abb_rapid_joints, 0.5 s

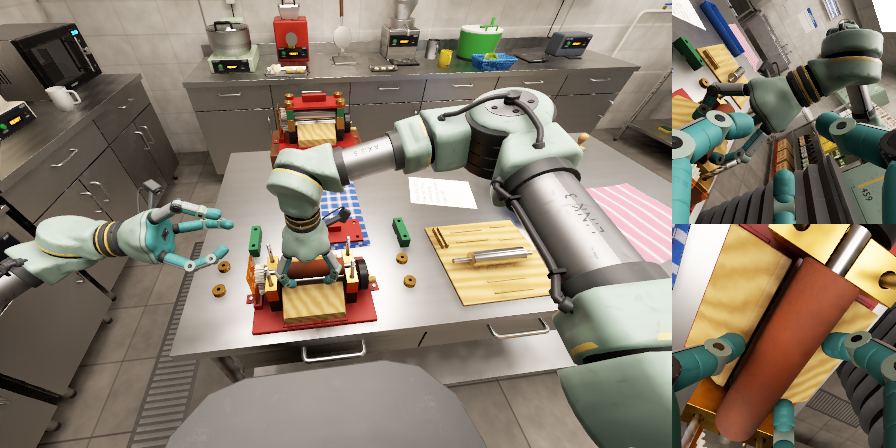R joints 100 12 -106 103 -110 89 63, 440 7 101, 0 0 -100, -100 0 0, 65, tips 0 -41 146, 35 20 147, -35 20 147. L joints 51 62 -58 103 -35 63 -107, 449 153 236, 0 -100 0, 0 0 100, 53, tips 0 35 146, 30 -17 146, -30 -17 147. Torso joints 383. Base. Head -7 45. Camera 107 -8 570, 70 -9 -71, -12 -99 0
T_ROB_R: MoveAbsJ [99.7,11.7,-105.8,102.9,-110.0,88.7,63.1], vmax, fine, tool0;
T_ROB_R: g_MoveTo 65.2;
T_ROB_R: Set_thumb [0.0,-40.9,146.3];
T_ROB_R: Set_index [35.0,20.0,146.6];
T_ROB_R: Set_middle [-35.3,20.1,146.8];
T_ROB_L: MoveAbsJ [50.7,61.7,-57.6,102.7,-35.4,63.4,-106.8], vmax, fine, tool0;
T_ROB_L: g_MoveTo 53.2;
T_ROB_L: Set_thumb [0.0,35.3,146.4];
T_ROB_L: Set_index [29.5,-17.1,146.5];
T_ROB_L: Set_middle [-29.8,-17.1,146.7];
Set_torso [382.8];
Set_base [0.0,0.0,0.0];
Set_head [-6.9,44.6];

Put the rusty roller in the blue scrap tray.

T_ROB_R: MoveAbsJ [99.7,11.9,-105.9,103.0,-110.0,88.7,63.1], vmax, fine, tool0;
T_ROB_R: g_MoveTo 41.6;
T_ROB_R: Set_thumb [0.0,-28.7,146.3];
T_ROB_R: Set_index [24.0,14.0,146.6];
T_ROB_R: Set_middle [-23.8,13.8,146.9];
T_ROB_L: MoveAbsJ [50.7,61.6,-57.7,102.8,-35.5,63.2,-106.7], vmax, fine, tool0;
T_ROB_L: g_MoveTo 53.3;
T_ROB_L: Set_thumb [0.0,35.0,147.1];
T_ROB_L: Set_index [29.4,-17.6,146.5];
T_ROB_L: Set_middle [-29.3,-17.0,146.5];
